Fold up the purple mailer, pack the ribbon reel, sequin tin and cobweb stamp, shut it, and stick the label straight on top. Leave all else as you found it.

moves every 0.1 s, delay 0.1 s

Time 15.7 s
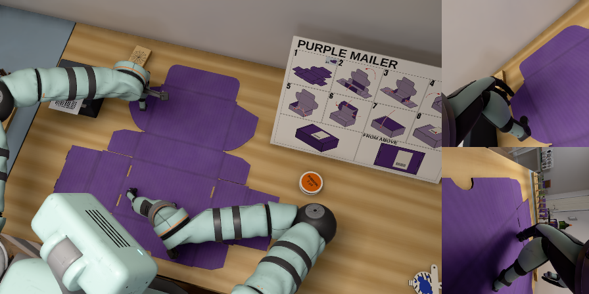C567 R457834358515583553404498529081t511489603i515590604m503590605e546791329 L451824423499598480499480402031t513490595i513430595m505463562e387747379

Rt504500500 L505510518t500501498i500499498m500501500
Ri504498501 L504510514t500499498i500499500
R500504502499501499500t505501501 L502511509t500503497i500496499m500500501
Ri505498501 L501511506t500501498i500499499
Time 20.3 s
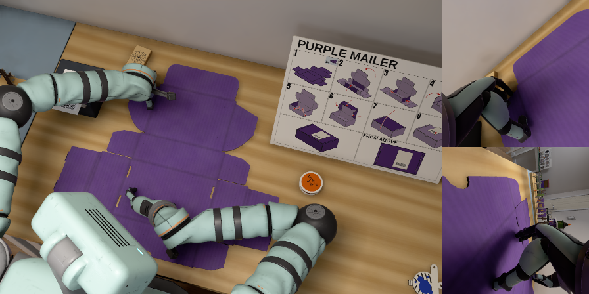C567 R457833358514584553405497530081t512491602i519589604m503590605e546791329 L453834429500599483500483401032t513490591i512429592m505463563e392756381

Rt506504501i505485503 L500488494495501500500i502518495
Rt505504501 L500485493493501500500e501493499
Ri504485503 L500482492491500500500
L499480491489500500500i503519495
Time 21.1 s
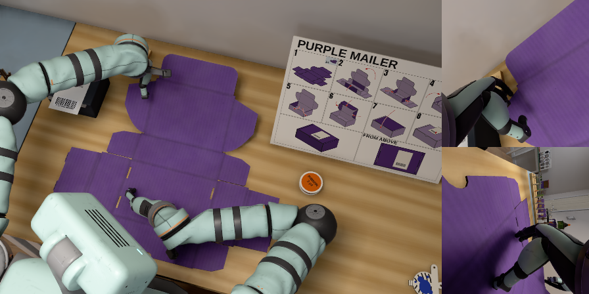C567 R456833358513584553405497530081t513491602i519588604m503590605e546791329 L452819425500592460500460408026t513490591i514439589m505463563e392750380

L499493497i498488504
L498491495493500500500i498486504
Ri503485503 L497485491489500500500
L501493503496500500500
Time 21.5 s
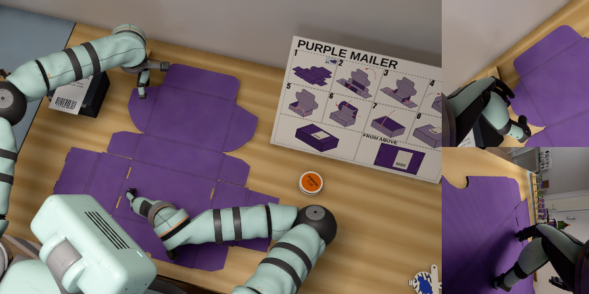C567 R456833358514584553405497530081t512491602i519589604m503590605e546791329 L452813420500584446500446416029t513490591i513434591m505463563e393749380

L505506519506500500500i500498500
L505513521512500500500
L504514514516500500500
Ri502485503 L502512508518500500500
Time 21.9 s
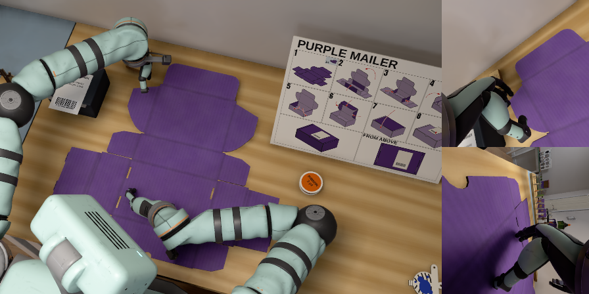C567 R456833358514584553405497530081t512491602i519589604m503590605e546791329 L453815426500588452500452412030t513490591i513432591m505463563e396752380

L501510505518500500500
L501510503517500500500e497493499
L501511503516500499500e499494499
L501507502510500499500
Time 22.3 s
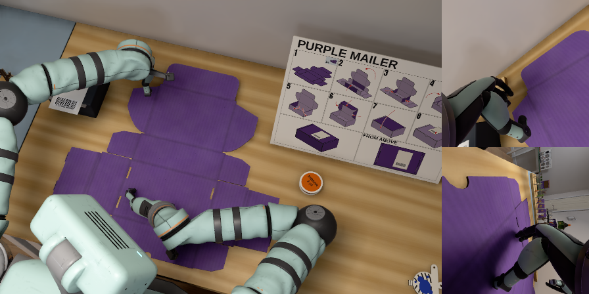C567 R456833358514584553404497529081t512491602i518589604m503590605e546791329 L454821430499598480500480402030t513490591i513431591m505463563e393748379

hold
L500500500501500500500
hold
hold
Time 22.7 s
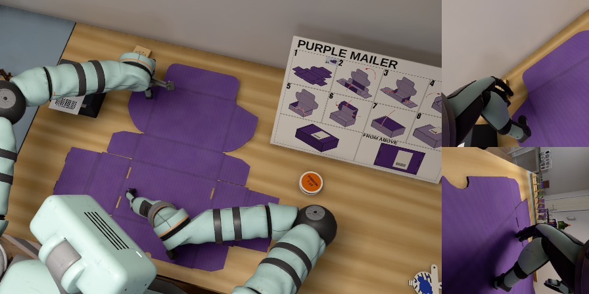C567 R456833358514584553404497529081t512491602i518589604m503590605e546791329 L454822430500599487500487401030t513490591i513431591m505463563e393748379

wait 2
L500500501
L500501501
Ri502485503
hold
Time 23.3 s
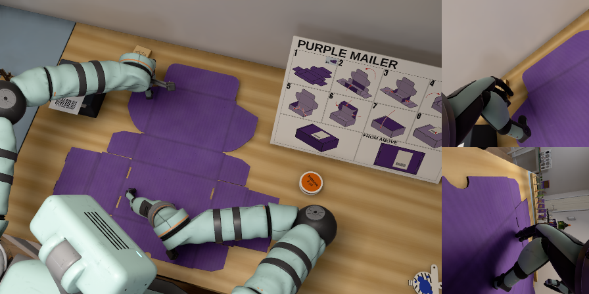C567 R456833358514584553404497529081t512491602i518589604m503590605e546791329 L454822430500599487500487401030t513490591i513431591m505463563e393748379

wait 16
Ri502485503
hold
hold
hold
hold
hold
hold
hold
hold
hold
hold
L500502501
L499515503497500500500
L498527505495500500500
L499526505
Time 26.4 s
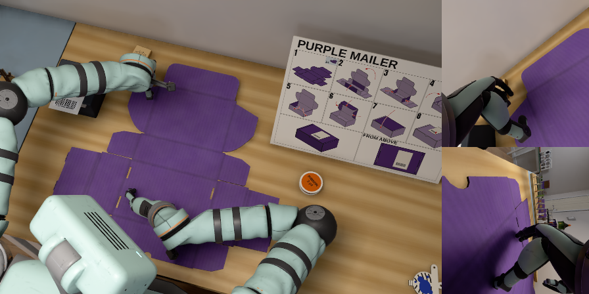C567 R456833358514584553404497529081t512491602i518589604m503590605e546790329 L454827431500599484500484401030t513490591i513431591m505463563e394753380

L499521503499500500500
L499514501
L500509499501500500500
L499504496
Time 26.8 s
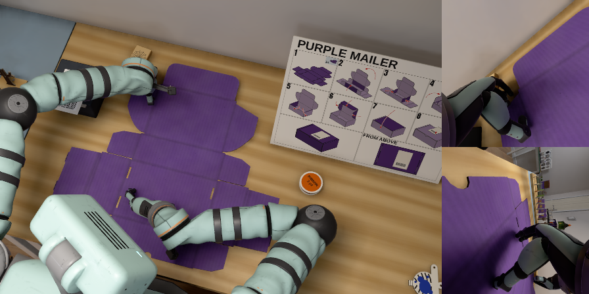C567 R456833358514584553404497529081t512491602i518589604m503590605e546790329 L454835432500598482500482402030t513490591i513431591m505463563e395758381

L499501494
L499500493
L499500492
L499500492
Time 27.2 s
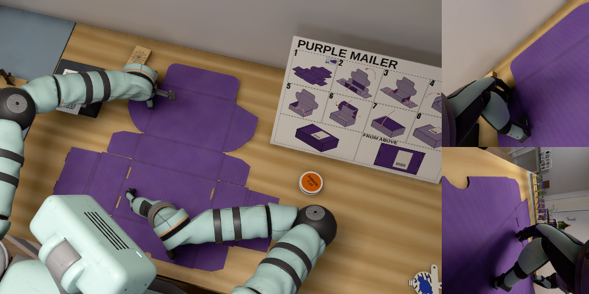C567 R456833358514584553404497529081t512491602i518589604m503590605e546790329 L453836429500599483500483401031t513490591i513431591m505463563e394757381

L499500493i499501500
L499498496
L500495498i499503500
L500493499i500503500
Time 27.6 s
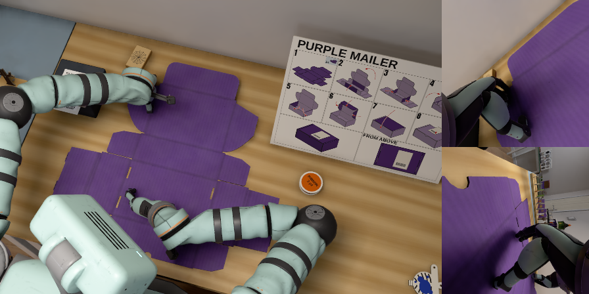C567 R456833358514584553404497529081t512491602i518589604m503590605e546790329 L453835427500598483500483402031t513490591i513429591m505463563e393755381

L500492499499500500500
L500489499498500500500i500503500m500500499
L500487499496500500500
L499484498493500500500i500503499
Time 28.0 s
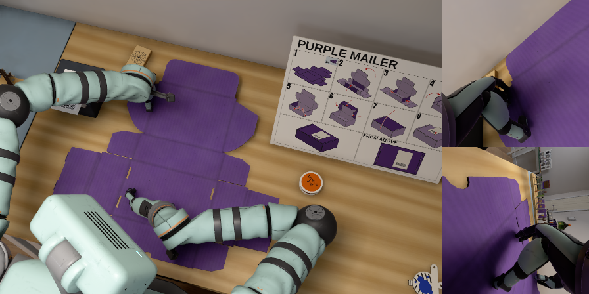C567 R456833358514584553404497529081t512491602i518589604m503590605e546790329 L453832426500598481500481402031t513490591i513431592m505463563e392754380

L498482497491500500500
L498480496489500500500
L498478495488499500500
L497477493486500500500
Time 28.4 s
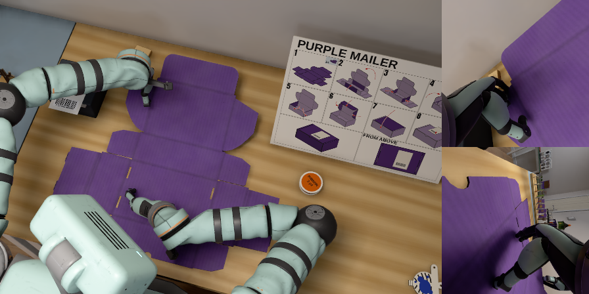C567 R456833358514584553404497529081t512491602i518589604m503590605e546790329 L453824425500595468500468405030t513490591i513431591m505464562e391751380

L497478492486500500500m499500501
L498487495491500500500
L499494497496500500500i500505499
L498491493493500500500m500499502
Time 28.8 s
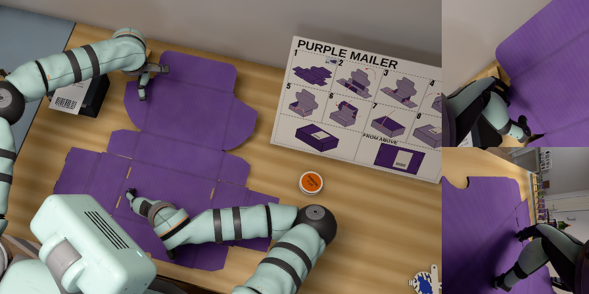C567 R456833358514584553404497529081t512491602i518589604m503590605e546790329 L452816421500587451500451413031t513490591i513429592m505464562e392749380

L497486491490500500500i501507499
L500495504497500500500e510502501
L505508519507500500500i501510499e515507501
L505512520513500500500m500498502
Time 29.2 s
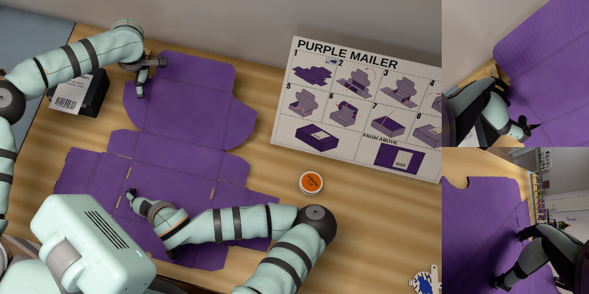C567 R456833358514584553404497529081t512491602i518589604m503590605e546791329 L451812420500584445500445416031t513490591i513428592m505464562e393749380

L504512514516500500500i500506498m500499501
L502511508517500500500m500500499
L501510504518500500500i500501500
L502510503518500500500i499500500
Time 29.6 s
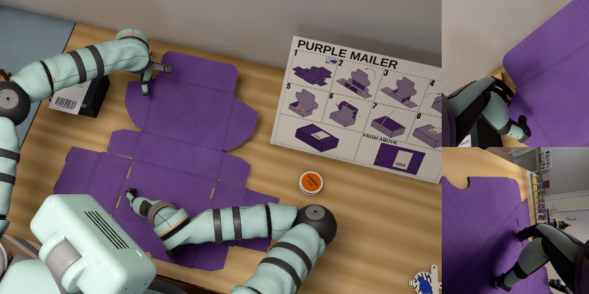C567 R456833358514584553404497529081t512491602i517589604m503590605e546791329 L453819428500595468500468405028t513490591i514436590m505463563e393748379

L502510503516500500500i499496501
L501507502510500500500i499495501
hold
hold
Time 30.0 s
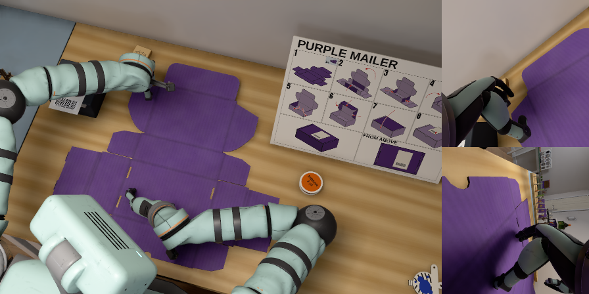C567 R456833358514584553404497529081t512491602i517588604m503590605e546791329 L454822429500599486500486401029t513490591i513434591m505463562e393747379

hold
hold
hold
Ri503485503
hold
hold
hold
Ri504485503
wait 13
Rt506503501
hold
hold
hold
Ri504486503
hold
hold
hold
L500515504498500500500
L499530508495500500500
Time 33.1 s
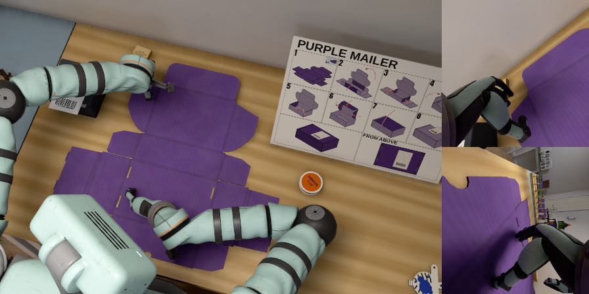C567 R456833358514584553405497530081t512491602i518588604m503590605e546791329 L454822429500599487500487401030t513490591i513432591m505463562e393747379

L499528507
L499519503499500499500
L498513499e502505500
L499509496501500500500e502502500
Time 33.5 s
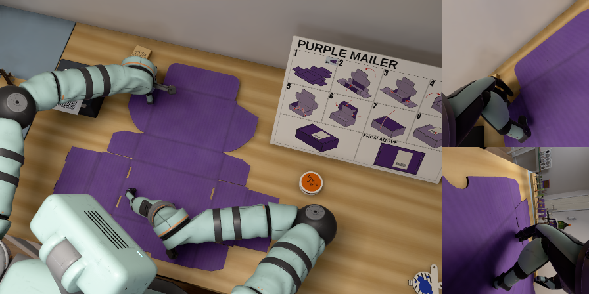C567 R456833358514584553405497530081t512491602i518588604m503590605e546791329 L454834432500598482500482402030t513490591i513432591m505463562e395756381

L500504495e500501500
L500501495e499500500
L500500494e500499500
L499500493
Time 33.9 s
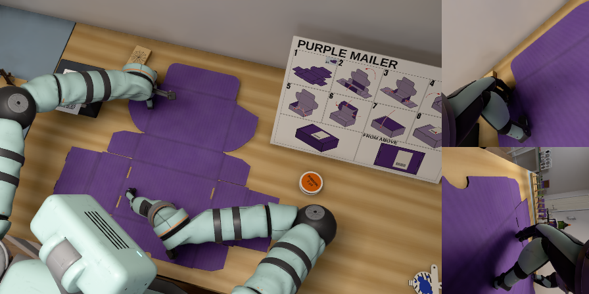C567 R456833358514584553405497530081t512491602i518588604m503590605e546791329 L453836430500598483500483402030t513490591i513431591m505463562e395756381

L499500493
L500500494
L500498496
L500495498
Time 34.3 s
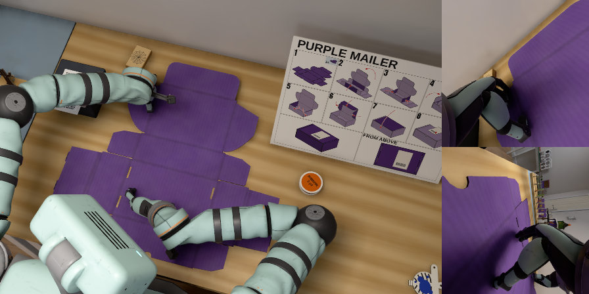C567 R456833358514584553405497530081t512491602i518588604m503590605e546791329 L453836427500598483500483402031t513490591i513429592m505463562e394754380

L500493499i501503500
L500492499499500500500i501504500
L500489498498500500500
L500487498496500500500i500504499
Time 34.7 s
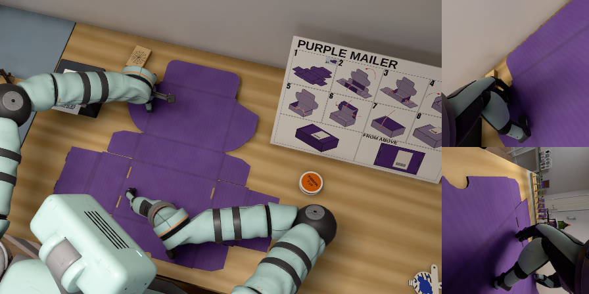C567 R456833358514584553405497530081t512491602i518588604m503590605e546791329 L453833426500598481500481402031t513490591i513430592m505463562e393752380

L500484498493501500500m501500500
Rt505503501 L499482497491500500500
L498480496490500500500
L497479496488500500500
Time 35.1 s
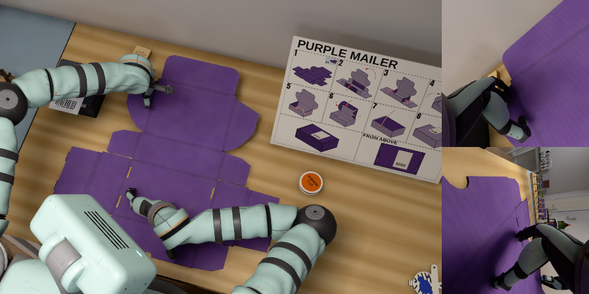C567 R456833358514584553405497530081t512491602i518588604m503590605e546791329 L453826425500596471500471404030t513490591i513432591m506463562e392750380

L497478494486500500500
Ri504486503 L497478492486500500500
L498486494491500500500
L499494497496500500500m499500501
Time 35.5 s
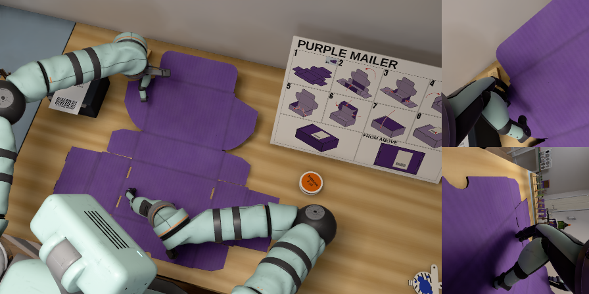C567 R456833358514584553405497530081t512491603i518588604m503590605e546791329 L452816421500588453500453412031t513490591i513429592m506464562e392748380

L498490493493500500500
L497485490490500500500i500506499
L501495504497500500500i500507499m499499501
L505509519507500500500i500509499
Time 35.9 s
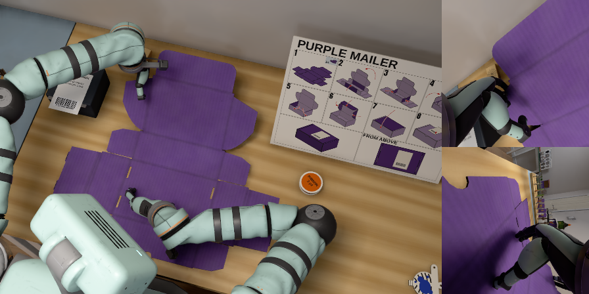C567 R456833358514584553405497530081t512491603i518588604m503590605e546791329 L451812419500583445500445417031t513490591i513428592m505465562e393748379

L505513520513500500500
R502508502 L504511514516500500500i500507498m500498502e503497500
L503510508517500500500i500503499m500499500
L502509505518500500500i500501499m500500499
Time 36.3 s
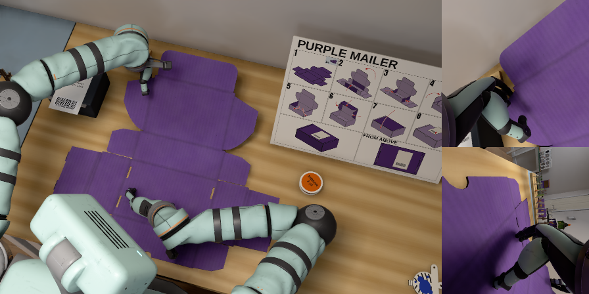C567 R456833358514584553405497530081t512491603i518588604m503590605e546791329 L453818427500592462500462408028t513490591i513436591m505463563e395748379

L501510504518500500500i499500500
L501509503516500500500i499497500
L501506502509500499500i499496501
L500502501503500499500
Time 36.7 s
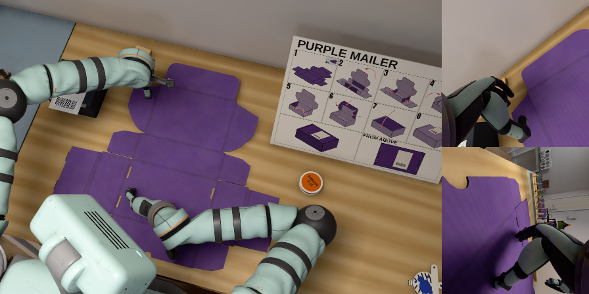C567 R456833358514584553405497530081t512491603i518588604m503590605e546791329 L454822429499599484500484401028t513490591i513435590m505463562e394746379

Li500498501
hold
Li500499500
hold
hold
hold
hold
hold
hold
hold
Ri505486503
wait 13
Ri504486503
hold
hold
hold
hold
hold
hold
hold
hold
hold
hold
hold
hold
L500515503498500500500
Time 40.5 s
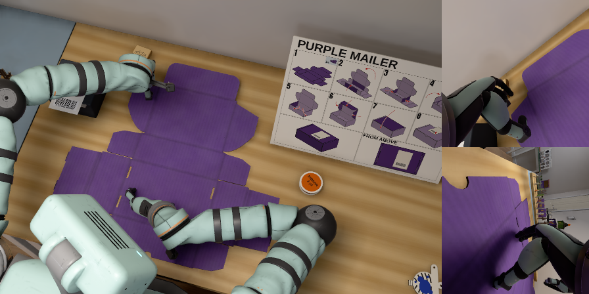C567 R456833358514584553405497530081t512491603i518588604m503590605e546791329 L454822430500599486500486401030t513490591i513431591m505463562e393746379

L499529505496500500500
L498527505497500500500
L498520502498500500500
L499514500500500500500
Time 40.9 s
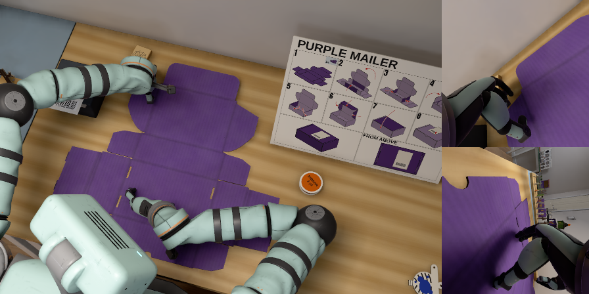C567 R456833358514584553405497530081t512491603i518588604m503590605e546791329 L454832431500598482500482402030t513490591i513431591m505463562e395753380

L500509499
L500504497501500500500
L499501495
L499500493
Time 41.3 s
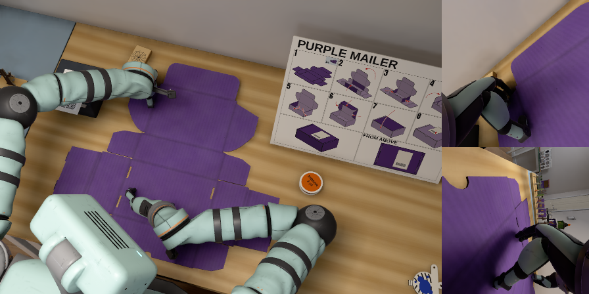C567 R456833358514584553405497530081t512491603i518588604m503590605e546791329 L454836431500598483500483402030t513490591i513431591m505463562e396756380

L500500493
L500500493
L500500493
L500498495i500503500
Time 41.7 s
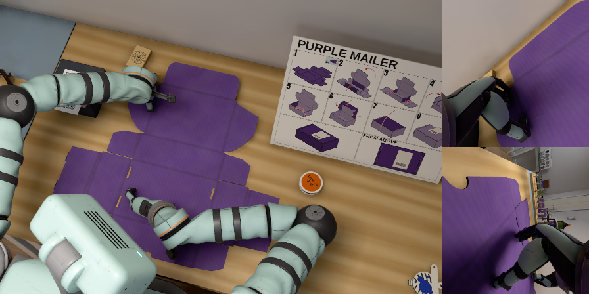C567 R456833358514584553405497530081t512491603i518588604m503590605e546791329 L453836428500599483500483401031t513490591i513429591m505463562e395754380

L500495497m501500500
L500493499i500504500
L500492499499500500500i500504500
L499489498497500500500
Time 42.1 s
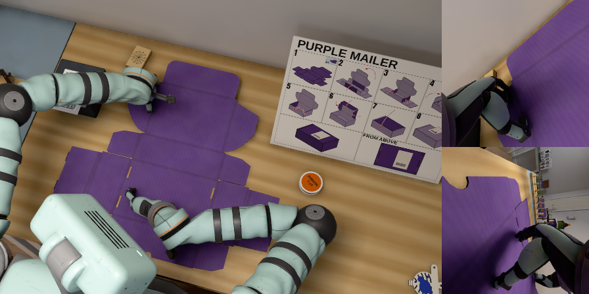C567 R456833358514584553405497530081t512491603i518588604m503590605e546791329 L453834427500598483500483402031t513490591i513430592m505463562e394753380

L499487498496500500500m500500501
L499484498494500500500i500503499e500493499
L499482497491500500500e502493499
L498480497489500500500
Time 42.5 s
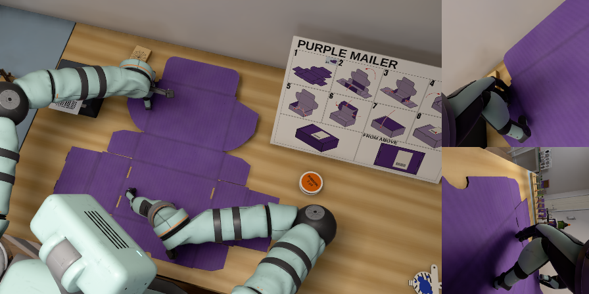C567 R456833358514584553405497530081t512491603i518588604m503590605e546791329 L453828425500597475500475403030t513490591i513432591m506464563e393749380

L498478495488500500500
L497478493486500500500
L497477491485500500500m499500500
L496477488485500500500
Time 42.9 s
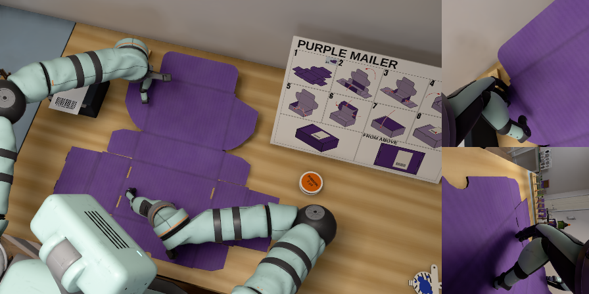C567 R456833358514584553405497530081t512491603i518588604m503590605e546791329 L452818422500590456500456410031t513490591i513430592m506464562e393747379

L495478485486500500500i501506499
L495480483489500500500
L495483482493500501500i500509499m500499501
L494485481i500511499
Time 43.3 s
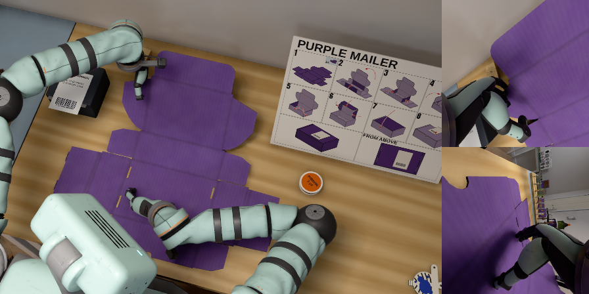C567 R456833358514584553405497530081t512491603i518588604m503590605e546791329 L451809417500581442500442419032t513490591i513426591m505465561e391745379

L495486482499500500500i500512499
L496492488i500514499m500497503
L498497495i500515499
Li500517499m500496504
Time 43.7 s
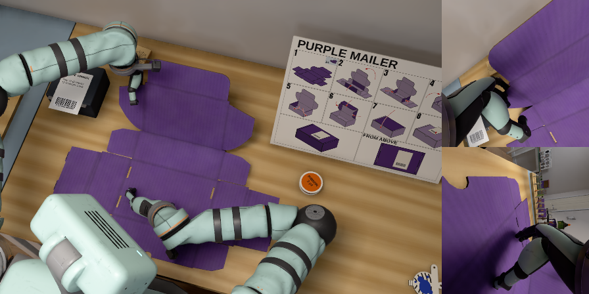C567 R456833358514584553405497530081t512491603i518588604m503590605e546791329 L449803410500580441500441420032t513490591i513424591m505466560e387739377

Li500518498
Li501519498m499495505
Rt505503500 Li501521497
Li501522497m499495506
L499501499i501523496m499495506
